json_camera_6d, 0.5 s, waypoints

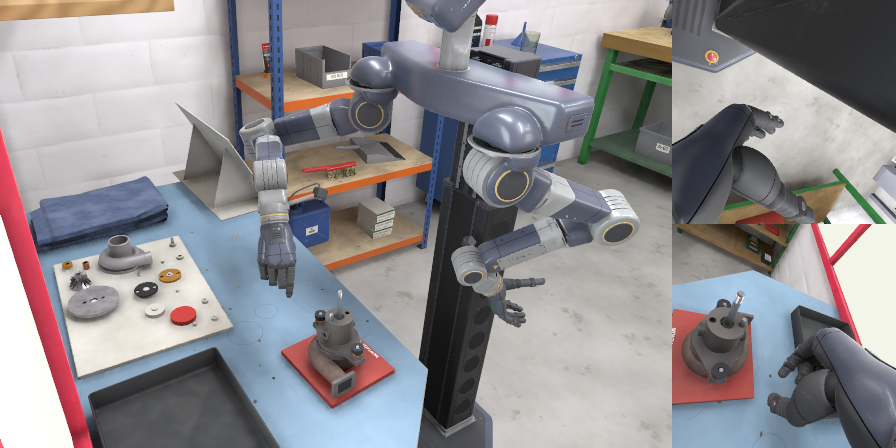R -101 132 1153, 3 87 50, 14 49 -86, 11, tips 15 29 124, 15 66 126, 6 43 74, -10 41 65, -21 39 59. L 471 178 1333, 98 8 20, 20 -70 -68, 96, tips 15 12 123, 21 -106 124, 4 -106 125, -13 -107 122, -28 -104 102. Base. Camera 869, 3 -86 -50
{"right": {"position": [-0.101, 0.132, 1.153], "rotation": [0.990, -0.094, 0.102, 0.136, 0.492, -0.860], "gripper": 0.011, "thumb": [0.015, 0.029, 0.124], "index": [0.015, 0.066, 0.126], "middle": [0.006, 0.043, 0.074], "ring": [-0.010, 0.041, 0.065], "little": [-0.021, 0.039, 0.059]}, "left": {"position": [0.471, 0.178, 1.333], "rotation": [-0.088, -0.705, 0.704, 0.196, -0.705, -0.682], "gripper": 0.096, "thumb": [0.015, 0.012, 0.123], "index": [0.021, -0.106, 0.124], "middle": [0.004, -0.106, 0.125], "ring": [-0.013, -0.107, 0.122], "little": [-0.028, -0.104, 0.102]}, "base": [0.000, 0.000, 0.000]}

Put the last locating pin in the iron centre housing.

{"right": {"position": [-0.229, 0.089, 1.292], "rotation": [0.990, 0.138, 0.001, -0.070, 0.515, -0.854], "gripper": 0.011, "thumb": [0.016, 0.029, 0.124], "index": [0.015, 0.065, 0.125], "middle": [0.006, 0.044, 0.074], "ring": [-0.010, 0.041, 0.066], "little": [-0.021, 0.039, 0.059]}, "left": {"position": [0.472, 0.178, 1.333], "rotation": [-0.087, -0.706, 0.703, 0.196, -0.704, -0.682], "gripper": 0.096, "thumb": [0.015, 0.012, 0.123], "index": [0.021, -0.106, 0.124], "middle": [0.004, -0.106, 0.125], "ring": [-0.013, -0.107, 0.122], "little": [-0.028, -0.104, 0.102]}, "base": [0.000, 0.000, 0.000]}
